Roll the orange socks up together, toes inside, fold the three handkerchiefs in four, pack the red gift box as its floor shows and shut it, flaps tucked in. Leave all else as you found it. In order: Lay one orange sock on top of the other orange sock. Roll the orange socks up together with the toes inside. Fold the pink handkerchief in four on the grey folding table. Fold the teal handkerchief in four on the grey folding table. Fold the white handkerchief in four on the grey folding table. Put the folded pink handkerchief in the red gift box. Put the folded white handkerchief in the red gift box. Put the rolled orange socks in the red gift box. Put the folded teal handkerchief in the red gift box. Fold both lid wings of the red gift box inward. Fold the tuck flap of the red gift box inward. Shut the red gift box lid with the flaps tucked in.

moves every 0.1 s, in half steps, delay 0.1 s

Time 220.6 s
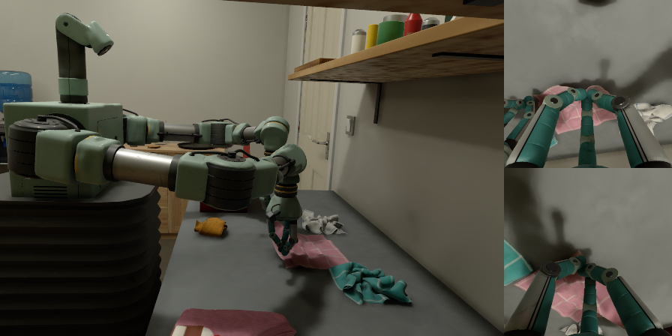C512 R522597465500600500446500584004t500489648i491496640m496508648e486537404 L517582505500600500467500594000t500507647i508494647m497496646e471532559

Rt500505497i508503505m505491496
Rt500504497i509503505m505493496 L497496499
R496496497500504500500t500497498i517508507m497498498 L495494498
R496494497500510500500t500488499i523511507m485505499 L493488494
R496492495500516500500t500484500i534517508m481507499 L489484492500502500500
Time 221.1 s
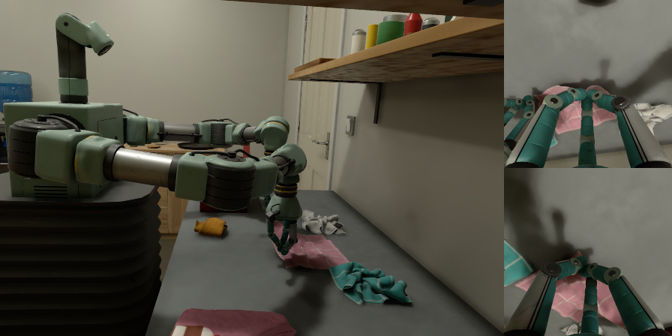C512 R522597464500600500447500585004t500488647i493497639m496510647e486537404 L517582505500600500467500594000t500507647i508494647m497496646e471532559

R493490494500520500500t500485500m482506500 L486478489
R492490493500524500500t500490500i516510502m488503500 L484474485500504500500
R492490493500526500500 L482472484
R492488493500530500500i503502500 L482472484500504500500
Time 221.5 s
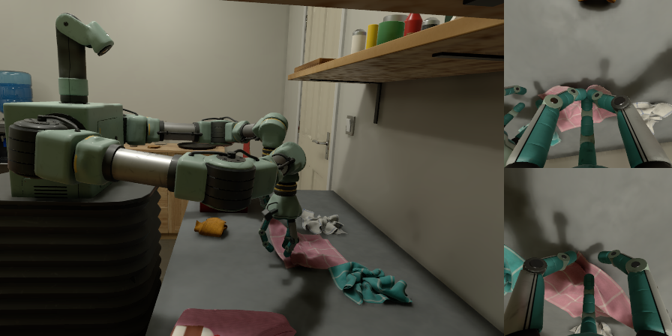C512 R521596464500600500455500589039t500472647i523513647m477516647e486537403 L515580504500600500468500595000t500507647i508494647m497496646e472531558

R492488493500530500500 L482472484
R492488493500530500500 L482470484500504500500
R491488491500530500500 L481468483
R491488491500530500500 L481470483500504500500
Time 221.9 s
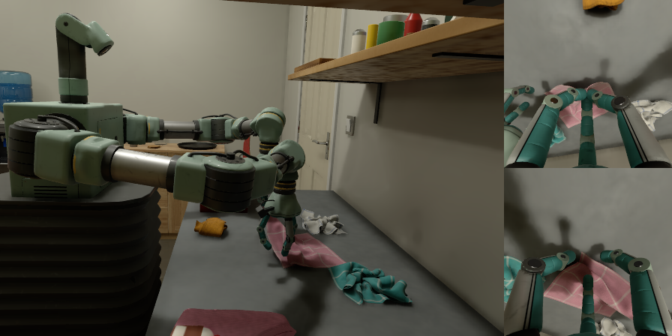C512 R520594463499600500472500596044t500470647i526515647m474515647e486537401 L512575501500600500470500595000t500507647i508494647m497496646e472528558

R491488491499530498500 L481470483
R492488493499530498500 L482470484
R492488493500530500500 L482470484500502500500
R492488493500530500500 L482470484500504500500
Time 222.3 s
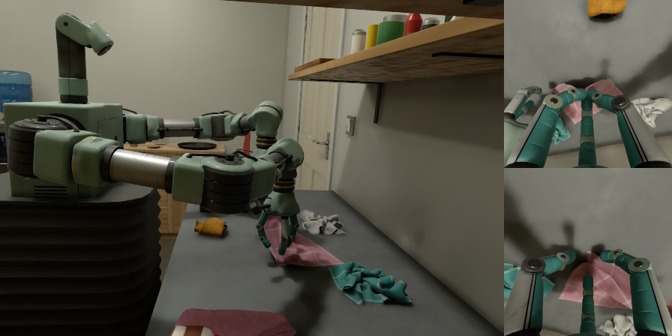C512 R520593461500600500485500599044t500470647i526515647m474515647e485537400 L510571499500600500471500596000t500507647i508494647m497496646e472525557

R492488493500530500500 L482470484
R492488493500530500500 L481470483500504500500
R492488493500530500500 L481470483
R491488491500530500500 L481470483500504500500
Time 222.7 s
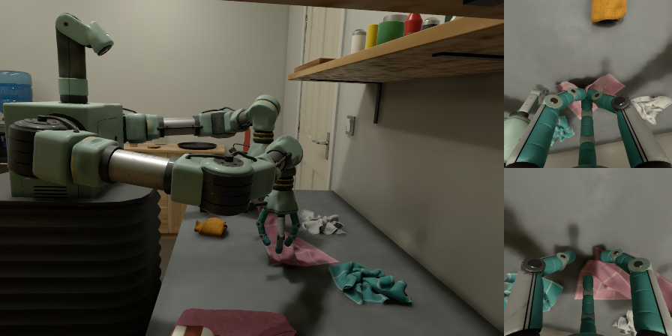C512 R519591460500600500502500600044t500470647i526515647m474515647e485537399 L508567497500600500473500596000t500507647i508494647m497496646e473523556

R493488490500530500500 L482470484
R494488492500528500500 L482472486500504500500
R493488494500524500500 L485474487
R494490496500520500500 L486478489
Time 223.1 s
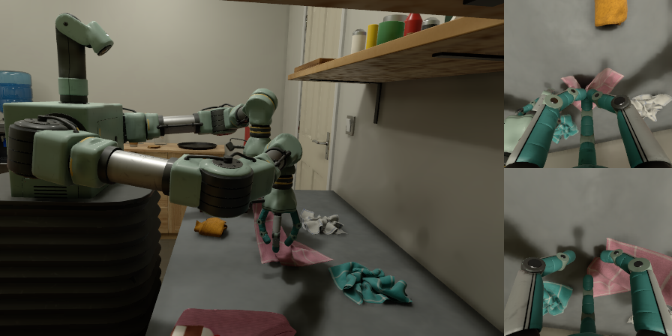C512 R518590459500600500519500598044t500470647i526515647m474515647e485537397 L505563494500600500475500597000t500507647i508494647m497496646e473520554

R494492496500516500500 L489484492
hold
hold
L497496499
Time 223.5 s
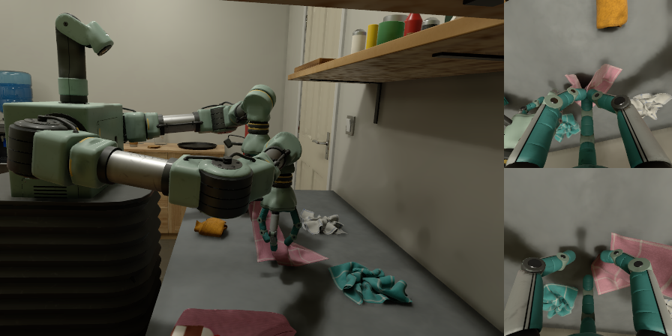C512 R517589458500600500527500596044t500470647i526515647m474515647e485537396 L504560493500600500475500597000t500507647i508494647m497496646e473518554

L497496499
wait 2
R495496509499502498500t500501500i499500500m501499500 L496506506
R492498521499506498500 L496516515
R488498536499512498500 L497530526500498500500
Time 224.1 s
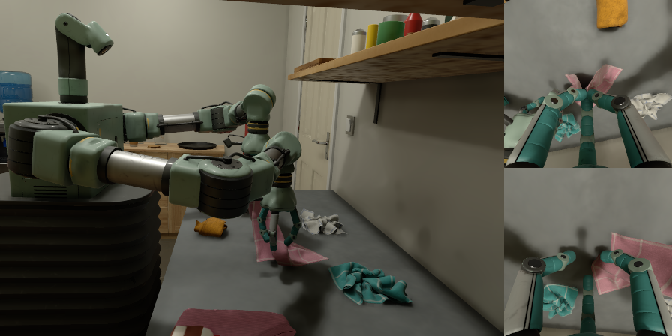C512 R517589459500600500528500596043t500470647i525515647m474515647e485537397 L504561493500600500475500597000t500507647i508494647m497496646e473518554

R485502547500516500500 L495542536498496501500
R481504553500520500500 L494552545498494501500
R480508556502524499500 L494560549500494500500
R480512551502528499500 L493564552500492500500
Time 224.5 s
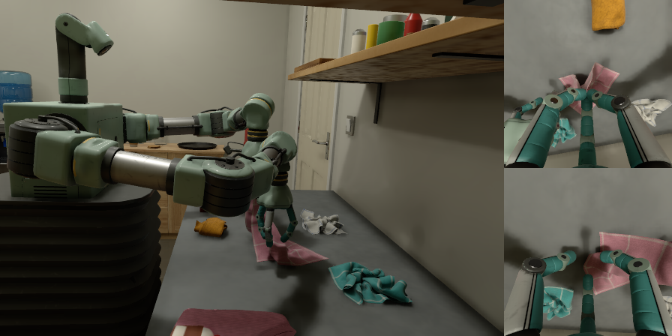C512 R515590466500600500536500593042t500471647i525515647m475514647e486538402 L503567498500600500473500596000t500507647i508494647m497496646e472523558

R482518546500528500500 L493566552
R482526537500528500500 L493562550500494500500
R485532529500528500500 L493558547500494500500
R488532521500524500500 L495548540
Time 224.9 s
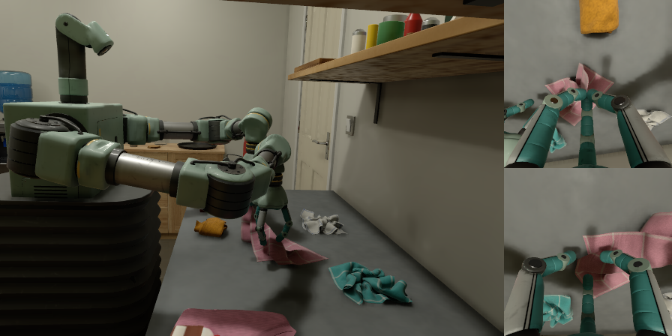C512 R513593473500600500550500587042t500471647i525515647m475514647e486542408 L503578506500600500470500595000t500507647i508494647m497496646e468530565

R491528513500518500500 L496536529499496498500
R494518507500512500500 L497522517
hold
hold
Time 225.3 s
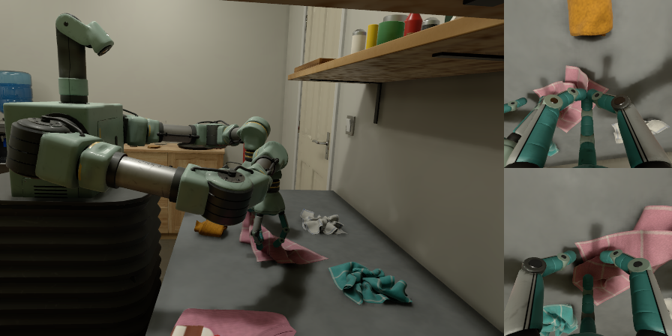C512 R512597475500600500558500582042t500471647i525515647m475514647e485546411 L502583511500600499468501595000t500507647i508494647m497496646e465535570

hold
hold
R497496499503496496500
R496498500506494493500
R493498503509490487500
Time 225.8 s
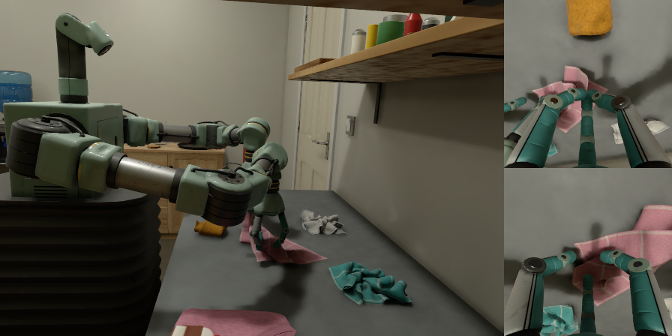C512 R512598476501600500558499581042t500471647i525515647m475514647e485546411 L502584511500600499468501595000t500507647i508494647m497496646e465535570

R491500504512486483500
R489504505517484479500
R488508503518484476500
R488510503520486473500
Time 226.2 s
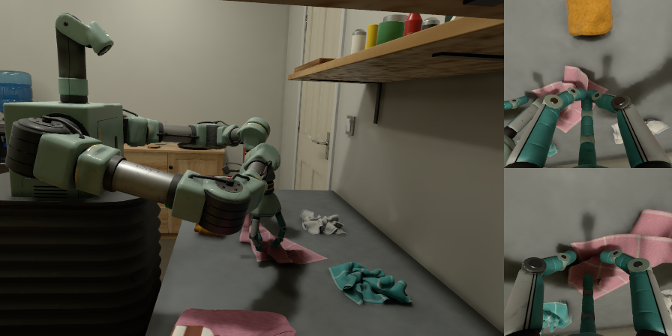C512 R511598477509599507552489585042t500471647i525515647m475514647e484549407 L502584511500600499468501595000t500507647i508494647m497496646e465535570

R489512501521488470500
R489514501522492472500
R490516498521496475500
R492516497518500478500
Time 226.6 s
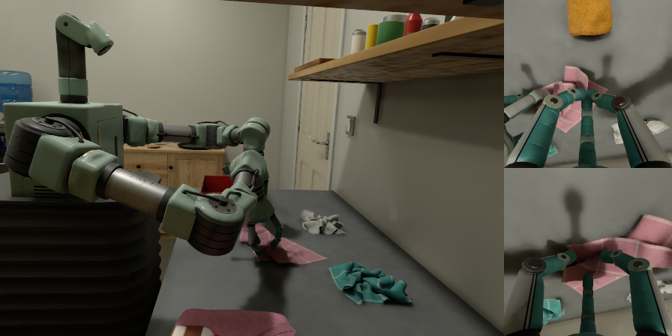C512 R510601478523595519544473586042t500471647i525515647m475514647e481556400 L502584511500600499468501595000t500507647i508494647m497496646e465535570

R492512497514500482500
R495508498
hold
hold
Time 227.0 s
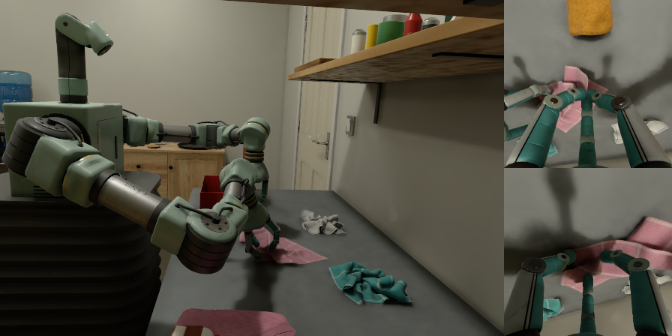C512 R509602477531592525541463584042t500471647i525515647m475514647e478562395 L502584511500600499468501595000t500507647i508494647m497496646e465535570

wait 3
R499498498
R499500498
hold
R500502500
hold
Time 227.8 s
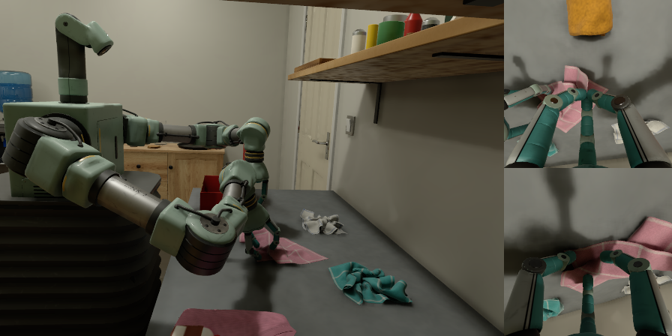C512 R510603477532591526540462583042t500471647i525515647m475514647e477563395 L502584511500600499468501595000t500507647i508494647m497496646e465535570

hold
R498500501
R498500501
hold
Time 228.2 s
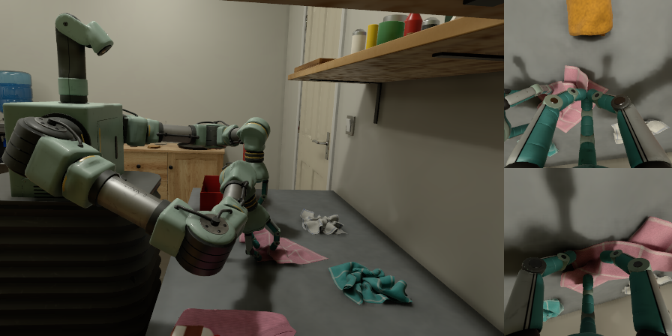C512 R510604478532591526540463583042t500471647i525515647m475514647e477563395 L502584511500600499468501595000t500507647i508494647m497496646e465535570

hold
R497500499
R492500497
R487500495
R479502492501502502500
R473504490
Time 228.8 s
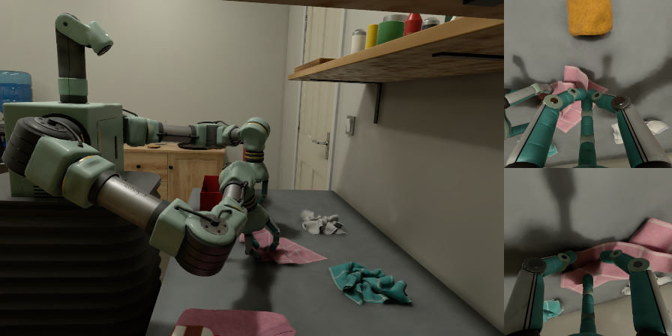C512 R509604477532591526540463584041t500472646i525515647m475514647e477563395 L502584511500600499468501595000t500507647i508494647m497496646e465535570

R468506488500504504500
R465508488498506505500t500497501
R465508488497506508500
R463510487495508513500t500494502
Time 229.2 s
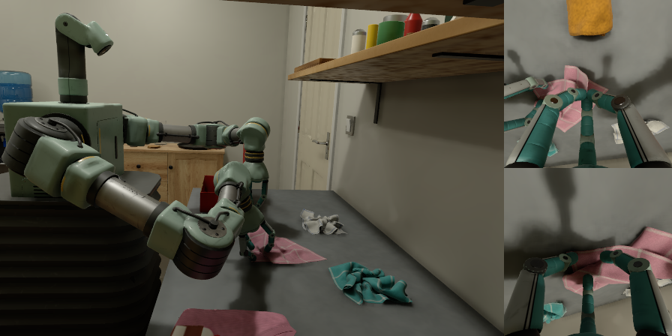C512 R505604476531592525542463583039t500475645i525515647m475514647e477564393 L502584511500600499468501595000t500507647i508494647m497496646e465535570

R463512487492510517500t500492503
R463512487489512523500t500490503
R465512488487514524500t500488504
R468510488485512525500t500487504
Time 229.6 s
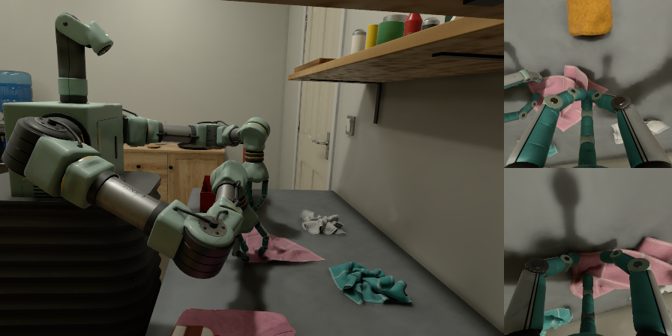C512 R501605474527594522547468582037t500478644i525515647m475514647e477564394 L502584511500600499468501595000t500507647i508494647m497496646e465535570

R473508490488510521500t500485504
R479508492490508516500t500484505
Rt500483505
Rt500483505
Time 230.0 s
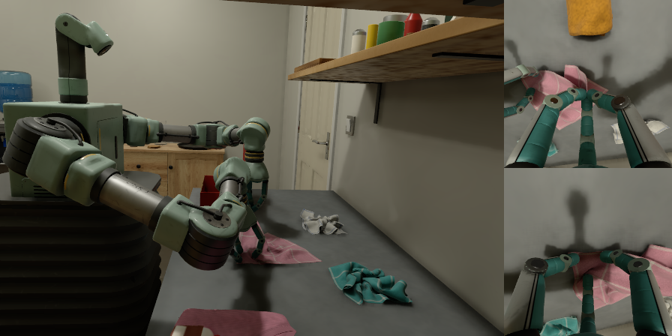C512 R497606473516598513556480580038t500476645i525515647m475514647e479561397 L502584511500600499468501595000t500507647i508494647m497496646e465535570

Rt500482504
Rt500482504
Rt500481504
hold
R495508494499502503500t500482504
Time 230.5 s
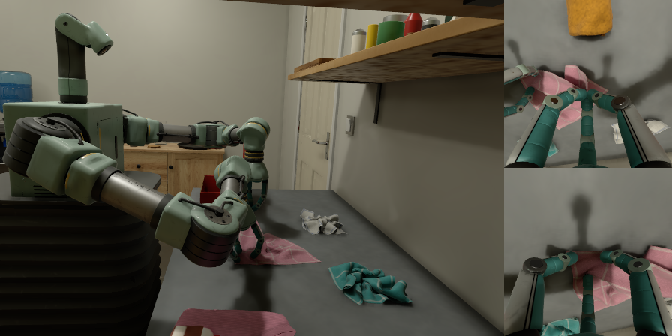C512 R496605473514598511557482580040t500473646i525515647m475514647e479561398 L502584511500600499468501595000t500507647i508494647m497496646e465535570

R496510495498504505500t500481504
R497510495497506508500
R498510496494508511500
R498512496493510512500
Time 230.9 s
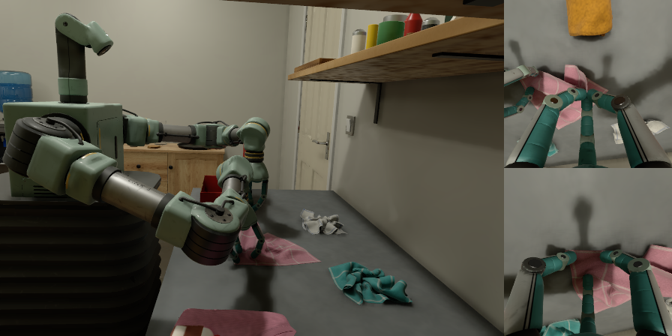C512 R496605473513599510559484579041t500471646i525515647m475514647e479560398 L502584511500600499468501595000t500507647i508494647m497496646e465535570

R501512497492514515500
R501512497490514516500t500484503
R501512497490514516500t500485503
R499510498491512513500t500486503
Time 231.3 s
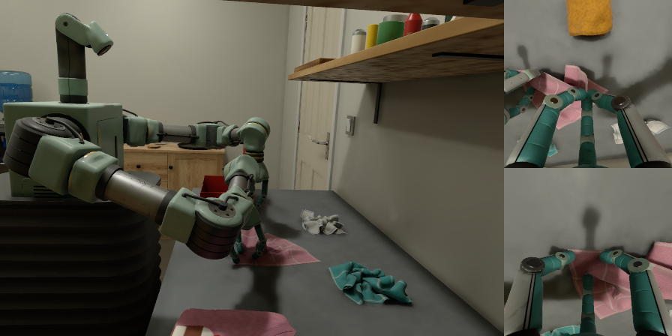C512 R497606473505600505565493576043t500469646i525515647m475514647e480559402 L502584511500600499468501595000t500507647i508494647m497496646e465535570

R498510496494510510500t500487503
R498510496494508507500t500489503i501500500
Rt500490502
R496508495t500492502i501501500
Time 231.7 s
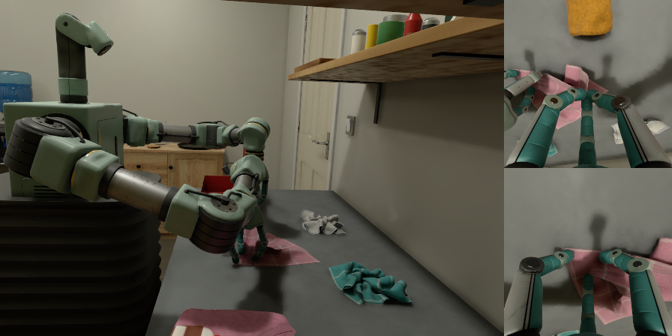C512 R497606473500600501569499573044t500467647i524514646m475514647e481557405 L502584511500600499468501595000t500507647i508494647m497496646e465535570

Rt500493502m499500500
Rt500495501
Rt500496502i501502501
Ri501502501
Rt500505500i497499501m503497501
R496506497t500508499i496498500
R496504497t500508499m504497500
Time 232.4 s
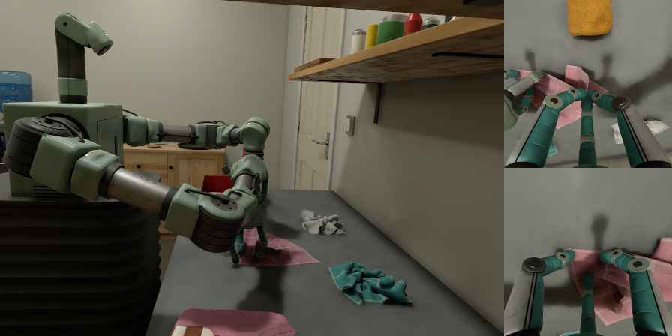C512 R497606473499600500570501572043t500468648i525514647m476515647e482557405 L502584511500600499468501595000t500507647i508494647m497496646e465535570

Rt500508499i495497500m500499500
R495502498t500506500
Rt500506500i495497500
Rt500506500i495497500
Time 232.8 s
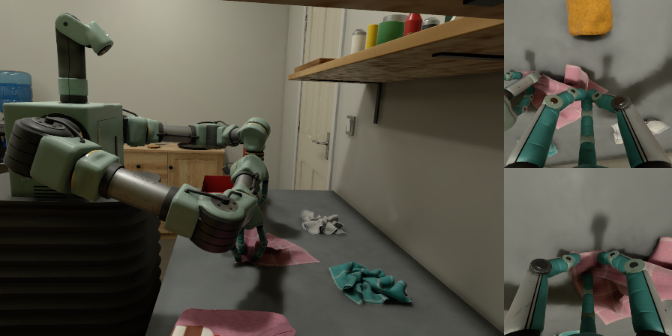C512 R497606473500600500570500572033t500479647i521513647m476514647e482557405 L502584511500600499468501595000t500507647i508494647m497496646e465535570

R496504497t500506500i495496500
Rt500506500i499498500
R498504496t500506500
Rt500506500
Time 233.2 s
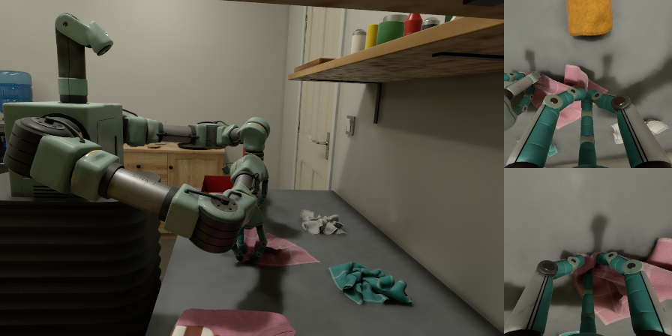C512 R497606473499600501570500572026t500486647i519512647m476514647e481557405 L502584511500600499468501595000t500507647i508494647m497496646e465535570

Rt500506500
Rt500506500
Rt500506499
Rt500506499
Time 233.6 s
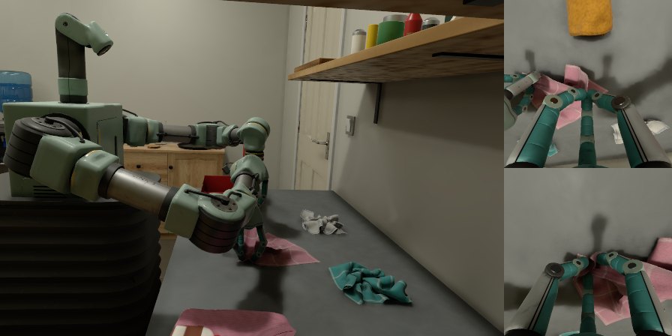C512 R497606473499600501570500572022t500493647i519512647m476514647e481557405 L502584511500600499468501595000t500507647i508494647m497496646e465535570

R498502496t500503499i498497499m502499499
Rt500504498i493494497m507496498
Rt500507496i487491494m513493495
R498502496t500511493i482489490m516490492
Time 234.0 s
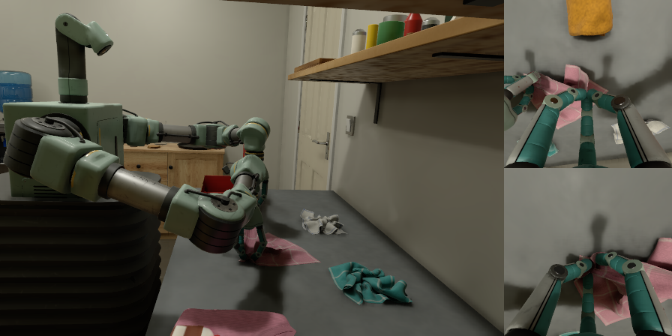C512 R497606473499600500570500572013t500499645i516510646m479512646e481557405 L502584511500600499468501595000t500507647i508494647m497496646e465535570

R499502498i485491492m513492494
hold
hold
R497502499
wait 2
R499502498
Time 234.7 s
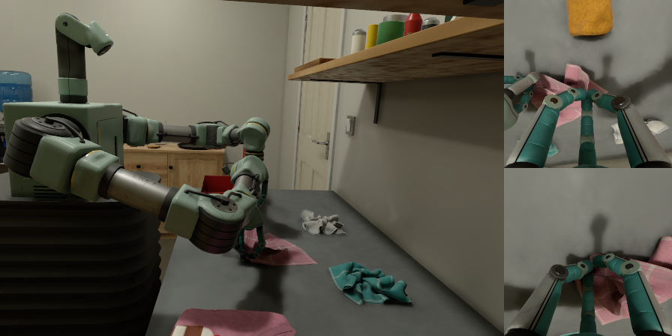C512 R497607473499600500570500572007t500501644i514509645m486509644e481558405 L502584511500600499468501595000t500507647i508494647m497496646e465535570

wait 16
R500490496500498500500 L498488496
R500476491500496500500 L498480492501498502500
R504456485499492498500 L499466485503496501500
R505436478499490498500 L500456480503494501500
R509418472499488498500 L501446473502494499500
